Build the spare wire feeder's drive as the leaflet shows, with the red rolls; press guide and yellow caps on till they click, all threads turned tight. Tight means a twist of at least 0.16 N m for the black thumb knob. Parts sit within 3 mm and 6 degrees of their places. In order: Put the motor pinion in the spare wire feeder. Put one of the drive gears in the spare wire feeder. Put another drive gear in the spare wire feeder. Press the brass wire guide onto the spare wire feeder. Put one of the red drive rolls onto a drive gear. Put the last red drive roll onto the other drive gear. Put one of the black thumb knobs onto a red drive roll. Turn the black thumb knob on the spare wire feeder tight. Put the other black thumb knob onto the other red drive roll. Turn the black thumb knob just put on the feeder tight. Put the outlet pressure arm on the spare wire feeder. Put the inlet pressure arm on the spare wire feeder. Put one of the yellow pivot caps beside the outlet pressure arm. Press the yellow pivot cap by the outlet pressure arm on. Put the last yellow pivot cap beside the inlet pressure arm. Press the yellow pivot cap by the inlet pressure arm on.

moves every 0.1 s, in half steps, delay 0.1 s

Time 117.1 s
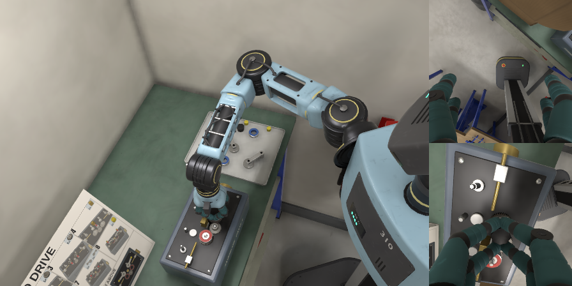C555 R473748363500600500595500468000t519494630i519505631m481506631r481495631e508685431 L506694264500600500474500597111t519566631i519434631m481434631r481566631e554658208

R501500499500646500500
R501500499501646499500
R501498499501646499500e496502496
R501498499500646500500
R501498499500646500500
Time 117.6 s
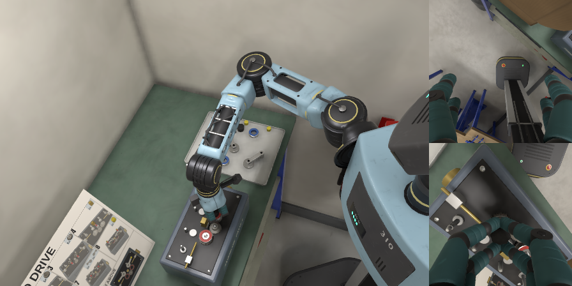C555 R473748363500600500535500406000t519494630i519505631m481506631r481495631e508686431 L506694265500600500474500597111t519566631i519434631m481434631r481566631e554658208

R501500499500646500500
R501500499500646500500e497502497
R501498499500646500500
R501498499500646500500
R501498499500646500500
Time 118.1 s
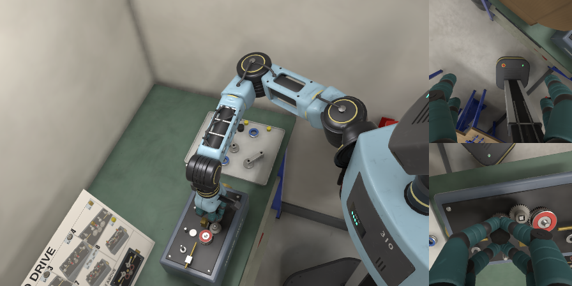C555 R473748363500600500434500425000t519494631i519505631m481506631r481495631e508687431 L506695264500600500474500597111t519566631i519434631m481434631r481566631e554659208

R501500499500646500500
R503500500500646500500e500500500
R503500500500646500500
R501498499501646501500
R501498499501646501500
